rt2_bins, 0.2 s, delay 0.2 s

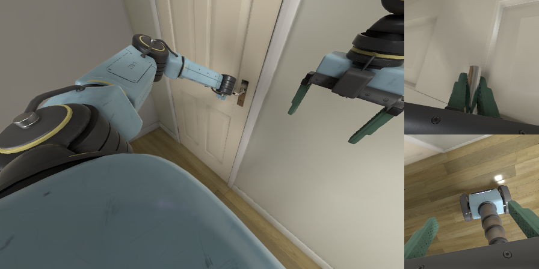R 417 70 1180, 0 0 -100, 0 -100 0, 110. L 623 526 1011, 65 56 -52, 58 8 81, 16. Camera 74 62 1368, 45 54 -71, 77 -64 0

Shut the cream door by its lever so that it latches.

0 128 128 128 128 128 128 0 128 128 128 128 127 127 176
